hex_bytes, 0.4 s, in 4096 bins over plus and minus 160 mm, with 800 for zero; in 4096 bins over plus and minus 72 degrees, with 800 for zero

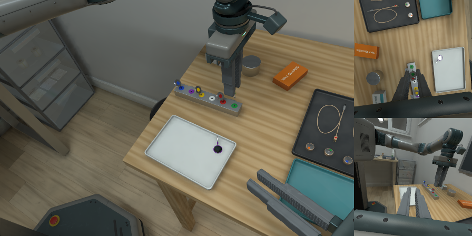R 72 423 158, -63 19 75, 77 0 64, 14. L 60 474 418, 2 100 -4, -54 -3 -84, 21. Camera 572, -12 81 58, 99 15 0

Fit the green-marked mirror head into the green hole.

8007FF7FF800800800E4D8087FF8CE8057EB7F4FFA
